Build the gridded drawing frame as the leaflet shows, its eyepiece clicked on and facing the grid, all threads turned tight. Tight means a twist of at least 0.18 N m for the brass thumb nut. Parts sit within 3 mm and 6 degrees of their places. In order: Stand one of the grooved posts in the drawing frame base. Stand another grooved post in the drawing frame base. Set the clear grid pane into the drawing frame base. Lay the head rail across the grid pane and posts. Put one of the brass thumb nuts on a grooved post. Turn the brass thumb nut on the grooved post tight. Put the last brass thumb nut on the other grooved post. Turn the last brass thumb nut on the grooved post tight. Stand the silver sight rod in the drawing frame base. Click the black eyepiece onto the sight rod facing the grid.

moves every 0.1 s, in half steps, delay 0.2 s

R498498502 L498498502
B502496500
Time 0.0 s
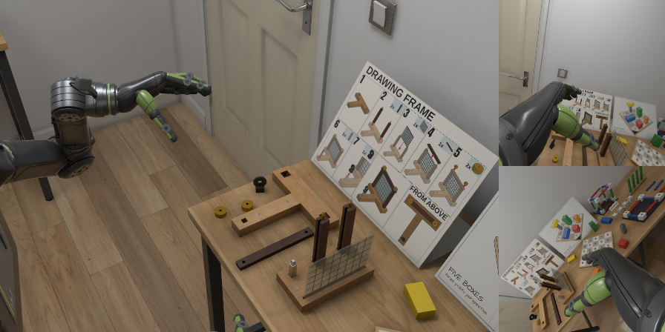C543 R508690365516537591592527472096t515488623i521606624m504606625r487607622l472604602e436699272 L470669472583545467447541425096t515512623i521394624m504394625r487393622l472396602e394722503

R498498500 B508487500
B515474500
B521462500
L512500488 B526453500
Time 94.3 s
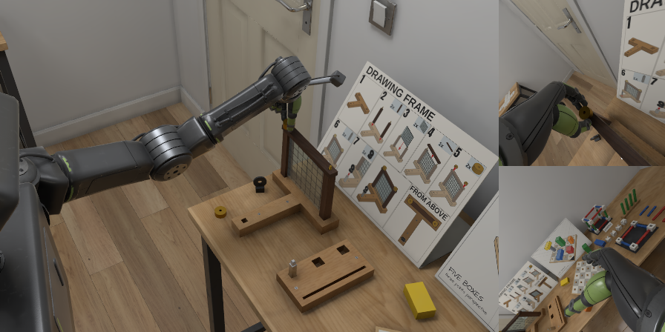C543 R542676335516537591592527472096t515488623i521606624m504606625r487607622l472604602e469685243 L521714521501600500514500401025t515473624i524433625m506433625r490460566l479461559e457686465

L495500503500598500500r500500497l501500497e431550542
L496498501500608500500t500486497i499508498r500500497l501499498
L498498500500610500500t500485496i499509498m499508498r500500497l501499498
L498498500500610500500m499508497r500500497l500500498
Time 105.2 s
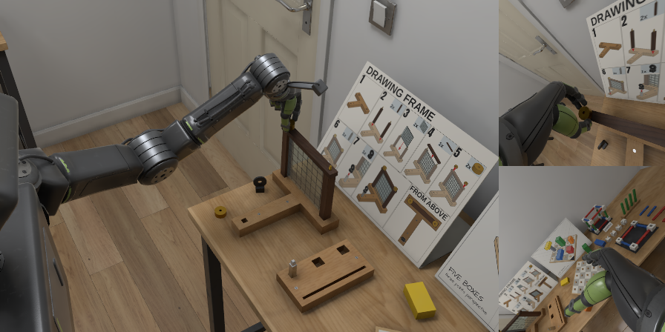C543 R542676335516537591592527472096t515488623i521606624m504606625r487607622l472604602e469685243 L521714522501600499477499403027t516474624i524431625m506432625r490460565l479461559e450694468

L496498499500514502500t501489497i499502499m500505498r500500497l500500498
L496498499500570500500t502482495i499505499m499508497l501500497
L493498503500600500500i499507499r500500497
L495498503500608500500i499508498m500509496r500500497l501499497e433534540
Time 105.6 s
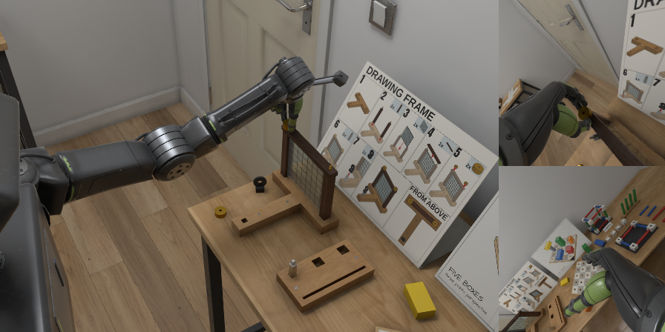C543 R542676335516537591592527472096t515488623i521606624m504606625r487607622l472604602e469685243 L521714521500600499507499400024t516472624i524433625m506433625r490460565l478461559e456688465

L498498502500610500500t500485496r500500497
L498498500500610498500m500510497r500500497l500500498
L500498498500610498500t499484495m500509497r500500497l500500498
L498498500500608498500
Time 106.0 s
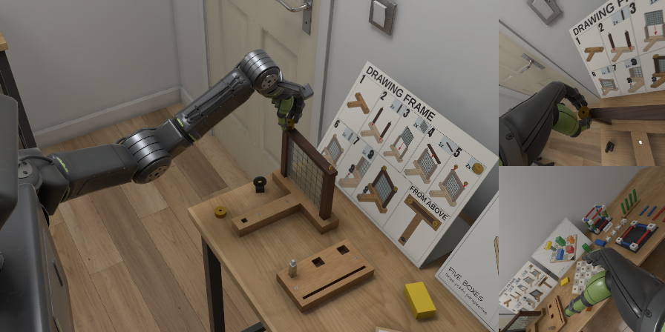C543 R541676336516537591592527472096t515488623i521606624m504606625r487607622l472604602e469685243 L521714522499600500429499430022t517471624i523434625m506433625r490460561l479460555e441696474

L498496500498576498500r500499498l500499498
L500496500498532498500
L500496498500508498500
L498496498r500499499l500499499
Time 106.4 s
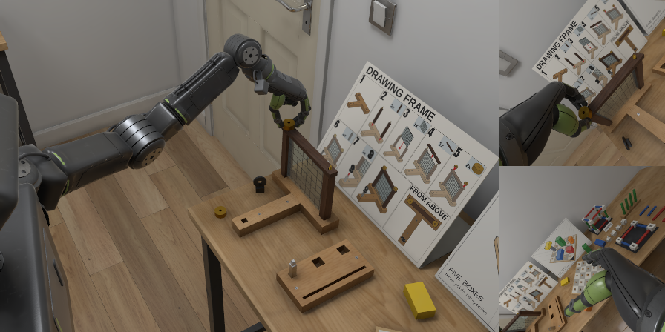C543 R542676336516537591592527472096t515488623i521606624m504606625r487607622l472604602e469685243 L521714522499600500401499484022t516471624i523434625m506434625r490460558l479460553e441690477

hold
Lt499485496i500506499m500508497
L496496499500504500500t500493499i500503500m500504499
L496496499500508500500t500501500i500499500m500499500r500501501l500501501
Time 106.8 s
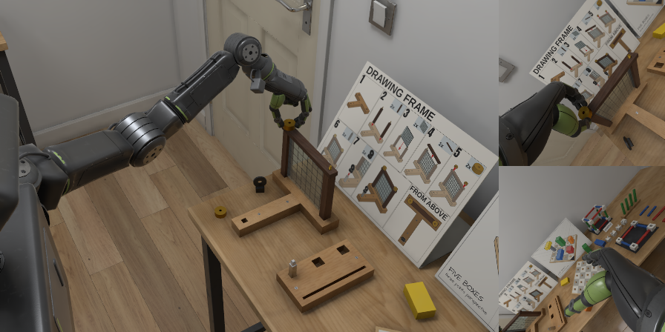C543 R542676336516537591592527472096t515488623i521606624m504606625r487607622l472604602e469685243 L521714522500600500401500487022t516471624i523434625m506433625r490459557l478459551e441689477

L496498499500478500500t500502500i499497500m500498500
L496498499500432500500t500503500i499496500m500496500
L496498499500404500500i500497500
L498498498500394500500i500499500
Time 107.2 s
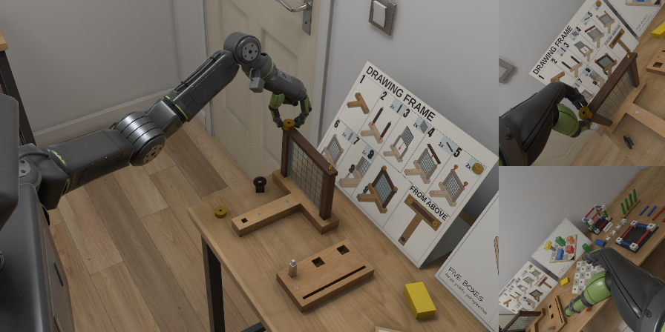C543 R542676336516537591592527472096t515488623i521606624m504606625r487607622l472604602e469685243 L521714522500600500401500483026t516473624i523432625m506432626r490460558l478459552e441690477

L500498498498392500500t500502500i500501500r500500502l501500501
L500498498500392500500t499500500i501500500m500502499r500500506l501501504
L500498498500392500500t499496500i501504500m500506499r500500508l501501507
L500498498500392502500i500504500m500505500l500501506
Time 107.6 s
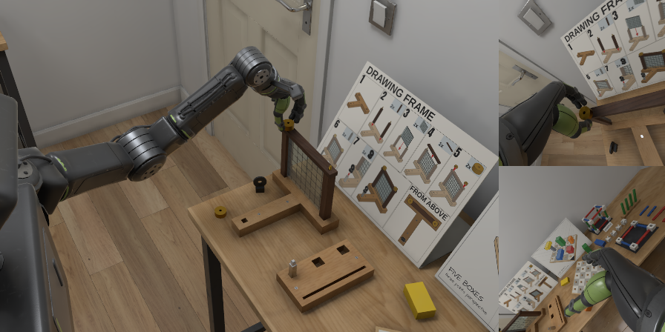C543 R541676336516537591592527472096t515488623i521606624m504606625r487607622l472604602e469685243 L520714522500600499439500421031t516475624i523430625m506429626r490460558l478460553e442696473

L498496498500416502500i500504500m500504500
L496496497502454502500t501495499i499501500m500501500r499500500
L496498499500508500500t502488497i499504499m500504498r500500497l500500498
L496498501500564500500t503482495i499508498m499506497r500500497l501500497
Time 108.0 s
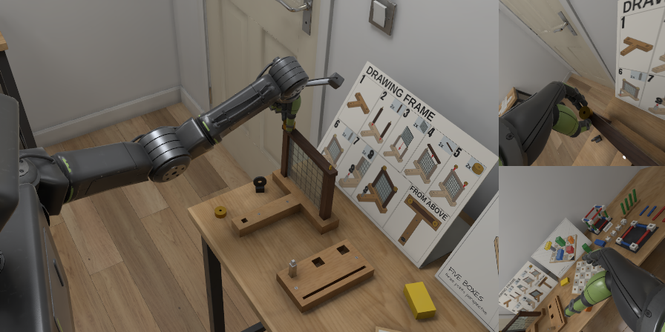C543 R542676335516537591592527472096t515488623i521606624m504606625r487607622l472604602e469685243 L521714521500600500508500400025t514473625i524433625m506433625r491460566l479461560e456688465

L493498503500598500500i499509497r500500497
L496498501500608500500t501483495i499511497m500507498r500500497l501499497
L498498500500610500500i499512497r500500497
L500498500500610500500t500484495r500500497l500500498
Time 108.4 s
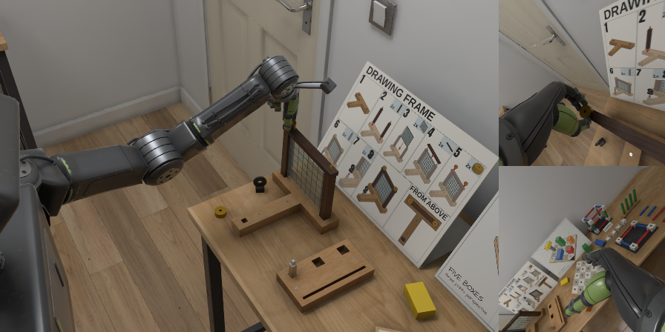C543 R542676335516537591592527473096t515488623i521606624m504606625r487607622l472604602e469685243 L521714521500600500473500404022t516470624i524432626m506435624r490460563l479461557e449694469

L500498498500610500500r500500497l500500498
L498498498498608498500
L499496496498582498500t500486496i498510497m500504498r500499497l500499498
L501496494500538498500t499489497i498508498m500503499l500499498
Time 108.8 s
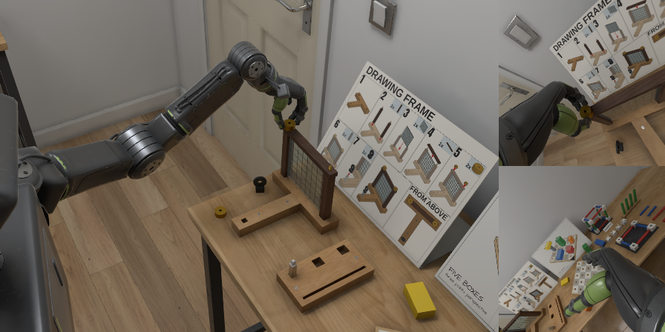C543 R541676336516537591592527472096t515488623i521606624m504606625r487607622l472604602e469685243 L520714522499600500408499461021t516470624i524433625m506436624r490460559l479460554e440692477

L501496494500510498500
L499498496t499487496i499509498r499499499l500499499
Lt500484495i499510497m500505498
hold
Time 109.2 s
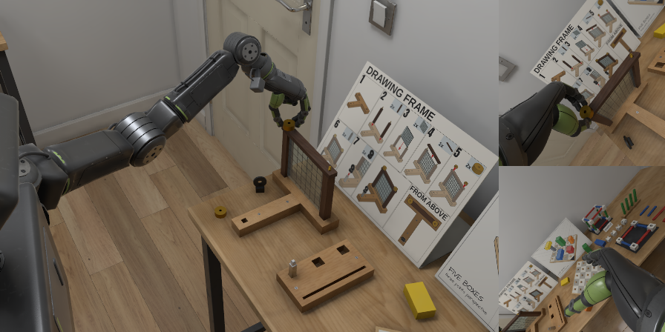C543 R542676336516537591592527472096t515488623i521606624m504606625r487607622l472604602e469685243 L521714522500600500401500487022t516471624i523433625m506436624r490459557l478459552e441689477

L499500496t500492498i499505499m500502499
L499502494502500502500t500501500i500499500m500499500r501500500
L499502494502478502500t500503500i500497500m500497500
L501502496500444502500t500504500i500495500m500495500
L500502498500424502500t500505500i500495500m500494500r500501502l500501501
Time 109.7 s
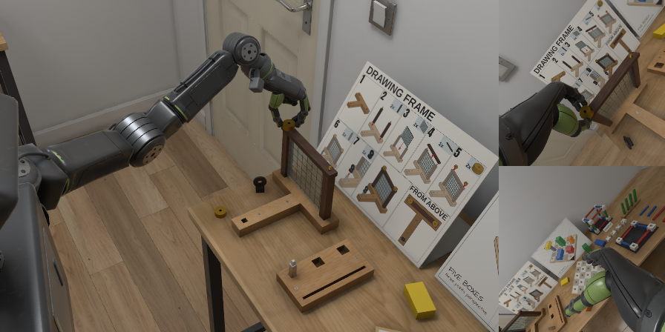C543 R541676336516537591592527472096t515488623i521606624m504606625r487607622l472604602e469685243 L520714522500600500401500486024t516473624i523432625m506435624r490459556l478458551e441691477

L498498498500416500500t500505500i500498500m501494501r499501504l501503503
L498498498500416500500t500503500m501497501l501502505
L496498499500418500500t500501500r500500506l500501504
L498496500500438500500
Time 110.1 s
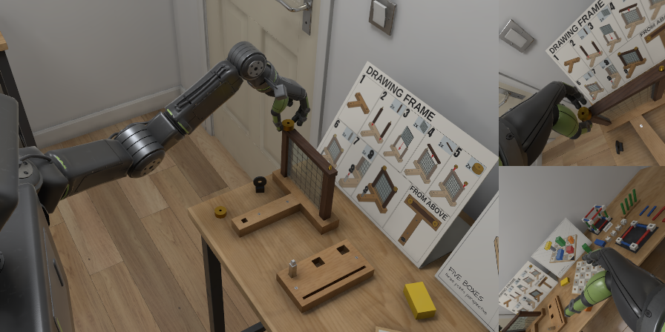C543 R542676335516537591592527472096t515488623i521606624m504606625r487607622l472604602e469685243 L521715521499600499419499442035t515478624i523427625m506429625r490460558l478460553e441696475

L498496500502470500500r500500504l500500502
hold
Lr500500502l501500502
Lr500500501
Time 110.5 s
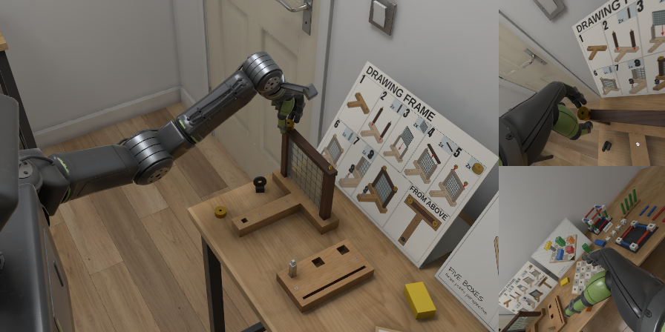C543 R542676335516537591592527472096t515488623i521606624m504606625r487607622l472604602e469685243 L521715521499600499451499413036t515479624i523428625m507428625r490460564l478461557e445696471

Ll500500502
Ll500500501
L498500500
hold
hold
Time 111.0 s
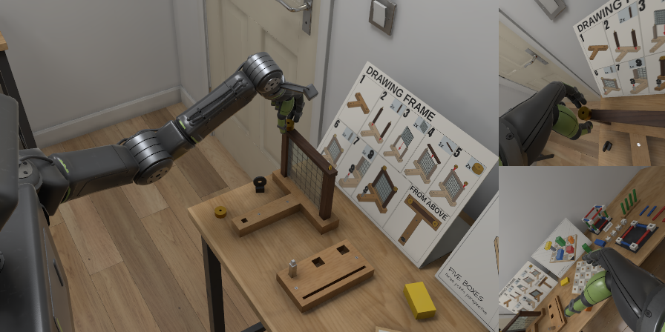C543 R542676336516537591592527472096t515488623i521606624m504606625r487607622l472604602e469685243 L521715521499600500451500413036t515479624i523428625m507428625r490460566l479461559e445696471

Lt500499500i500501500m500501500
L498498502500502500500t500497500m500502500
L498496502t500491499i500504500m500504499r500500498l500500498
L498496502500502500500t499496500i500505500m500505500r499500500l501500500
Lt499497500i500505500m500504500r500500501l500500501
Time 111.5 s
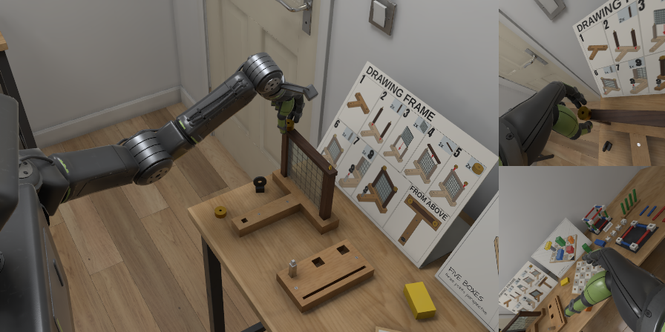C543 R542676335516537591592527472096t515488623i521606624m504606625r487607622l472604602e469685243 L521715521499600500450499413034t516478624i523428625m507429625r490460566l479461559e445696471

Lt500503500i500505500m500504500r500500501
Lt500495499i500502499m500501499
Lt502484496i499505498m499505498r500500497l500500498
Lt502474492i499509497m499509496l501500497
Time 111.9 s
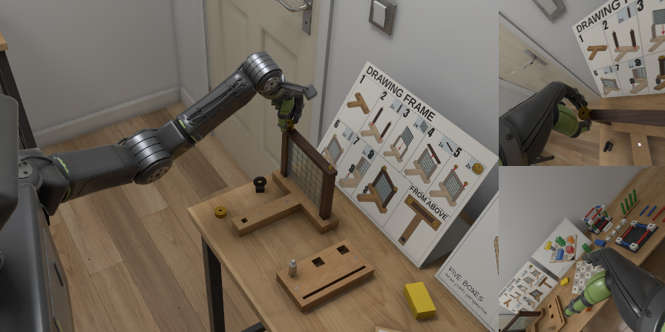C543 R542676335516537591592527472096t515488623i521606624m504606625r487607622l472604602e469685243 L521715521499600500449499414026t515474624i523434625m507434625r490460566l479461560e445696471

Lt502475492i499512497m499511496r500500497
L498498500500502498500i498513497m500512496r500500497l501499497
L498498500500510498500i498513496m500513495r500500497
L496498499500518500500i498513496r500500497l500500498
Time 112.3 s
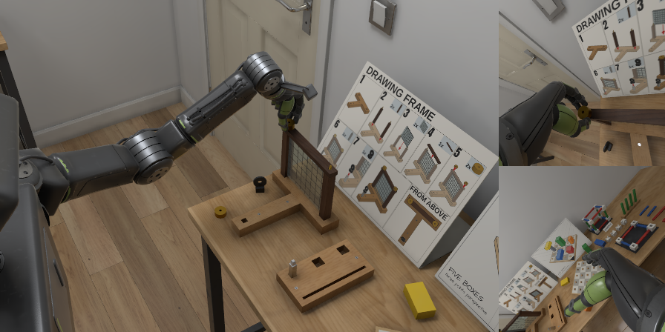C543 R542676335516537591592527472096t515488623i521606624m504606625r487607622l472604602e469685243 L521715521499600500449499414021t515470624i524434625m506434625r490460563l479461557e445696471

L496498499500524500500t503476491r500500497l500500498
L498498500500526500500
L498498500500524500500t502476491m500511496r500499497l500499498
L498498500500524500500
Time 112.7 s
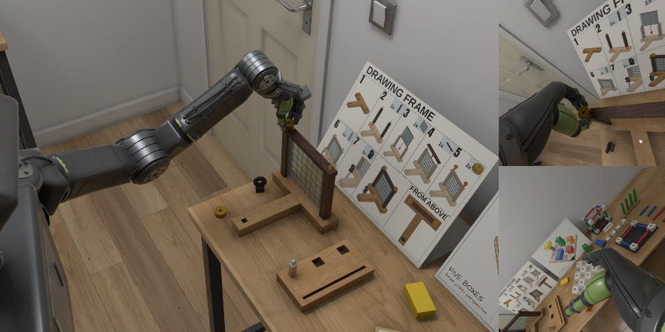C543 R542676336516537591592527472096t515488623i521606624m504606625r487607622l472604602e469685243 L521715521500600500440500420021t516471624i524435625m506435625r490460560l479460554e443697472

L498498500500524500500
L498498500500524500500t501476491r500499499l500499499
L498498500500524500500
L498498500500522498500
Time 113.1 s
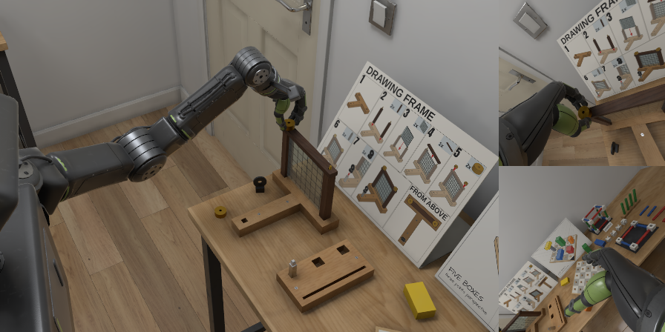C543 R542676336516537591592527472096t515488623i521606624m504606625r487607622l472604602e469685243 L521715521499600500426500433021t516471624i524434625m506435625r490459557l478459552e441696474

L498498500500514498500t500476491r499499499
L498498500500506500500
hold
hold
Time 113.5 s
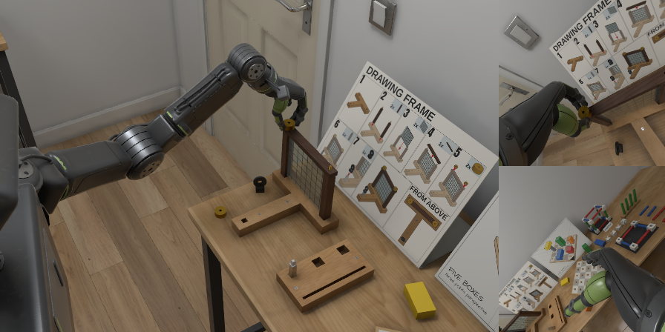C543 R542676336516537591592527472096t515488623i521606624m504606625r487607622l472604602e469685243 L521715522500600500417500444021t516471624i524434625m506434625r490458556l478458551e440696475

L498498500500508500500
L498498500500518500500
L498498500500522500500
L498498500500520500500
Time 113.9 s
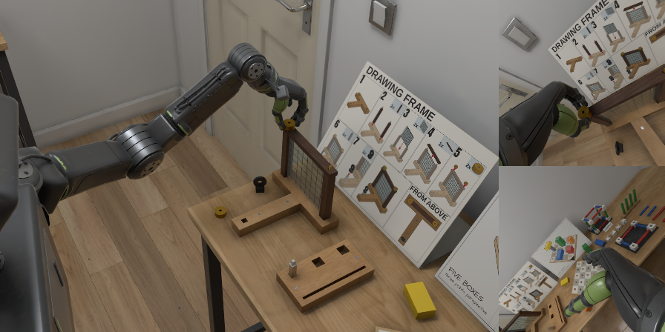C543 R542676336516537591592527472096t515488623i521606624m504606625r487607622l472604602e469685243 L521715521499600500415500447021t515470624i524435625m506434625r490458556l478458551e440695475

L498498500500520500500
L498498500500522500500
L498498500500522500500
L498498498500520498500
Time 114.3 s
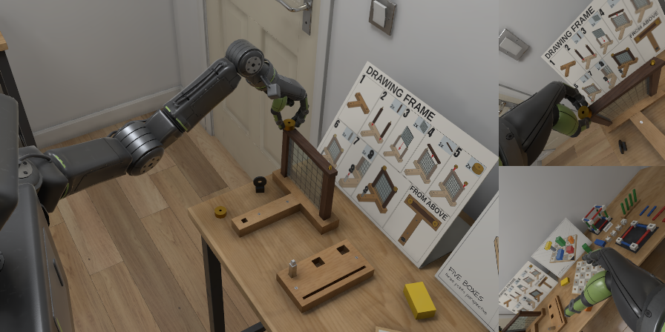C543 R542676336516537591592527472096t515488623i521606624m504606625r487607622l472604602e469685243 L521715522499600500408499460021t515470624i524435625m506434625r490458556l478458551e440694476

hold
L496498499498504500500
hold
L498498498500500500500
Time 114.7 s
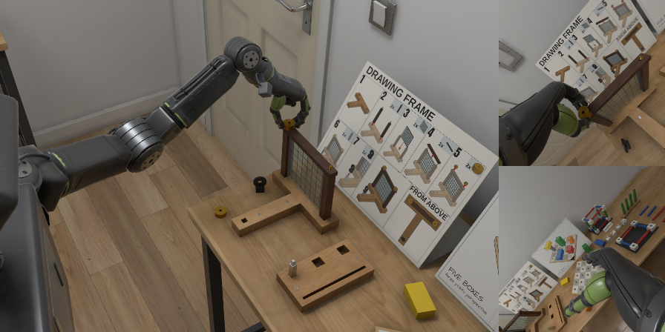C543 R542676336516537591592527472096t515488623i521606624m504606625r487607622l472604602e469685243 L521715522500600501404500473021t515470624i524435625m506434625r490458556l478458551e440692477

hold
hold
L498498500500510500500
L498498500500518500500
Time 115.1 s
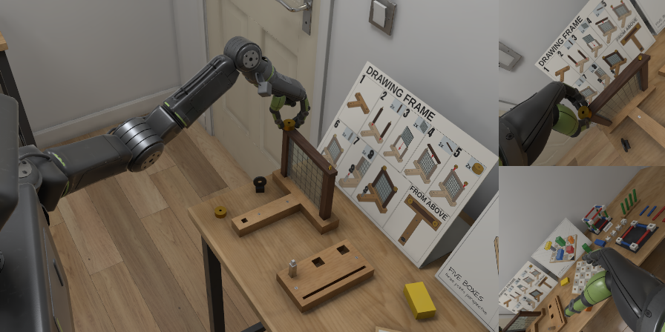C543 R542676336516537591592527472096t515488623i521606624m504606625r487607622l472604602e469685243 L521715522500600500404500473021t515470624i524435625m506434625r490458556l478458551e440692477

L498498498500520500500
L498498498500522500500
L498496498500522500500
L498496498500522500500
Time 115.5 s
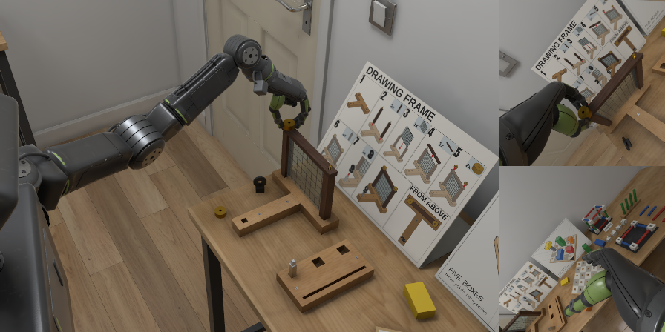C543 R542676336516537591592527472096t515488623i521606624m504606625r487607622l472604602e469685243 L521715522500600500402500483021t515470624i524435625m506434625r490458556l478458551e441690477

L498498498500522500500
L498498498500520498500
L498496498500512498500
L498496498500504500500
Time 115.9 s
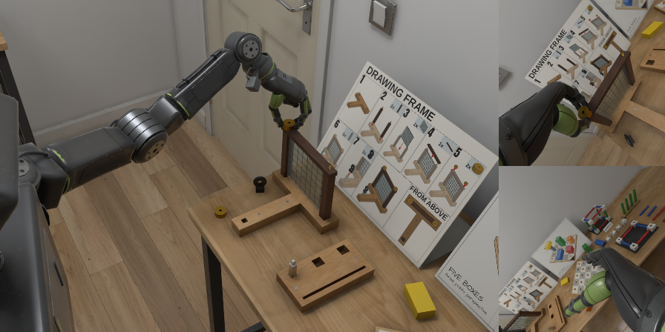C543 R542676336516537591592527472096t515488623i521606624m504606625r487607622l472604602e469685243 L521715522499600500400499499021t515470624i524435625m506434625r490458556l478458551e442686478

hold
hold
Lt500488497i499507499m500506498
Lt501500500i500501500m500501500
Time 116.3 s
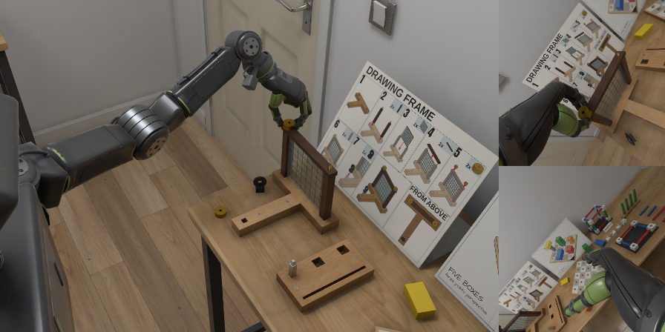C543 R542676336516537591592527472096t515488623i521606624m504606625r487607622l472604602e469685243 L521715522500600500400500504021t515471624i524435625m506434625r490458556l478458551e443685478

Lt500502500i500498500m500498500
L498498498t500503500i500496500m500496500
Lt499505500i500493500m500493500r500501502l500500502
Lt499506500i500495500r501503503l500502504
Lt499504500i500498500m500498500r500501506l500501504
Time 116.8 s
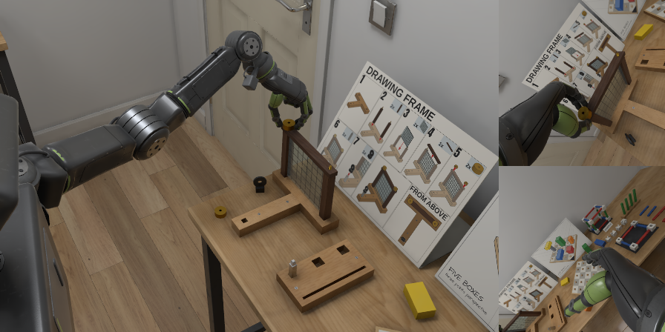C543 R542676336516537591592527472096t515488623i521606624m504606625r487607622l472604602e469685243 L521715522500600500400500504028t516474624i524431626m506431625r490458556l478458551e443685478

Lr500501504l501502505
L496498499500478500500r500500503l501501504
L496498499500440500500r500500502
L496500499500412500500r500500502
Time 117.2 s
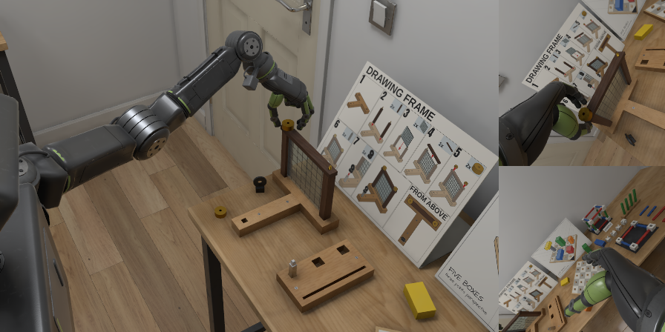C543 R542676336516537591592527472096t515488623i521606624m504606625r487607622l472604602e469685243 L521715522500600500400500502036t515479624i524428626m506428625r490460562l478461557e443685478

L498498500500404500500r500500502l500500501
L500498498500402500500r500500502
L500498498500402500500r500500502
L500496500500424500500
